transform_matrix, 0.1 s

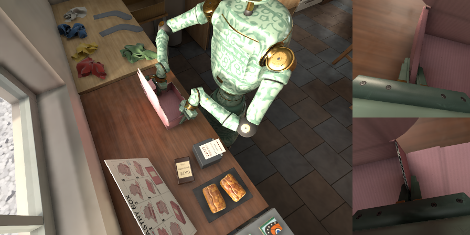R 507 -183 17, 32 1 -95, 1 -100 -1, 3. L 481 79 26, 52 -1 -85, -1 -100 1, 9. Base. Camera 737 533 950, -23 -45 -86, -86 50 -4
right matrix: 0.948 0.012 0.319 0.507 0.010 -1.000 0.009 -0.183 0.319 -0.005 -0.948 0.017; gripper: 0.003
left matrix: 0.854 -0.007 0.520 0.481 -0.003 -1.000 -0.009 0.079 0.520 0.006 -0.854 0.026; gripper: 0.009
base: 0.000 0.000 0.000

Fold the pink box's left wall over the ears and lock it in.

right matrix: 0.948 0.012 0.319 0.507 0.010 -1.000 0.009 -0.183 0.319 -0.005 -0.948 0.018; gripper: 0.040
left matrix: 0.854 -0.007 0.520 0.482 -0.003 -1.000 -0.009 0.079 0.520 0.006 -0.854 0.025; gripper: 0.000
